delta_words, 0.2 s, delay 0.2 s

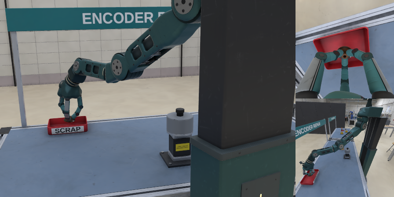R -336 420 1327, -10 99 9, 85 14 -51, 11, tips 0 -13 151, 12 7 152, -13 7 152. Base. Camera 476, 0 25 97, 100 1 0

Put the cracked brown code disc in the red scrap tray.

R right 3 down 31 away 2 tipnear 1 tipright 2 close 11t499510495i486494492m515490490
